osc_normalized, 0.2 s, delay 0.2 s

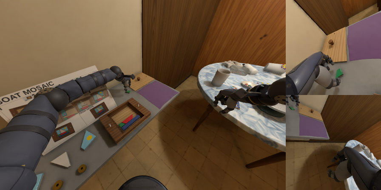R 417 -358 174, 0 0 -100, 100 0 0, 15, tips 15 26 124, 15 68 125, 7 44 74, -10 40 66, -21 39 59. L 732 115 44, -1 0 -100, -96 27 1, 31, tips 15 -15 125, 15 -79 125, 6 -43 74, -10 -40 66, -21 -39 60. Base. Camera 134 -1 522, 73 0 -68, -1 -100 0

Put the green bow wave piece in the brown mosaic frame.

[0.000, 0.000, 0.000, 0.000, 0.000, 0.000, 0.69, 0.000, 0.000, 0.000, 0.000, 0.000, 0.000, 0.000, 0.000, 0.000, 0.000, 0.000, 0.000, 0.000, 0.000, 0.000, -0.002, 0.000, -0.015, 0.000, 0.000, 0.000, 0.38, -0.001, -0.019, 0.000, 0.000, 0.013, 0.000, 0.000, 0.000, 0.000, 0.000, 0.000, 0.000, 0.000, 0.000, 0.000, 0.000, 0.000, 0.000]
